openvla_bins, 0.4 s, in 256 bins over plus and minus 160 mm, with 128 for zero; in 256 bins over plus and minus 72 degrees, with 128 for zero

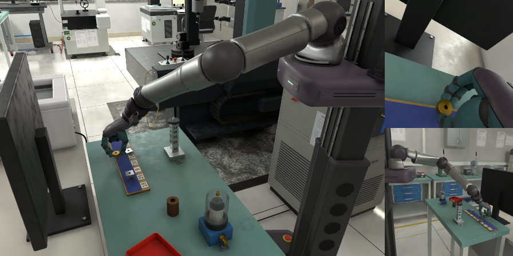R -269 86 1037, -2 88 48, -100 0 -4, 18, tips 16 32 124, 24 65 125, 7 63 125, -10 40 63, -21 40 57. Base. Camera 1455, 1 -88 -47

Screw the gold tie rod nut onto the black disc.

138 64 96 128 110 119 6 129 134 125 128 124 127 128 125 127 128 128 126 128 128 126 128 128 128
